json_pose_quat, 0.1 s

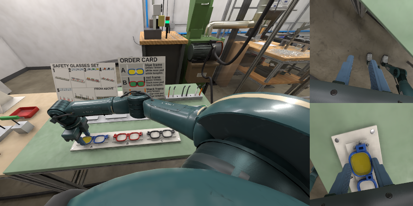R 530 49 35, 1 2 -100, 82 -57 -1, 43. L 461 324 131, 0 0 -100, -9 -100 0, 32. Base. Head -40 42. Camera 94 -53 525, 57 -47 -67, -64 -77 0
{"right": {"position": [0.530, 0.049, 0.035], "rotation": [0.008, -0.885, -0.465, -0.008], "gripper": 0.043}, "left": {"position": [0.461, 0.324, 0.131], "rotation": [0.002, 0.999, -0.044, 0.002], "gripper": 0.032}, "base": [0.000, 0.000, 0.000], "head": [-0.691, 0.734]}

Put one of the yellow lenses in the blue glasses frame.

{"right": {"position": [0.530, 0.049, 0.038], "gripper": 0.052}}
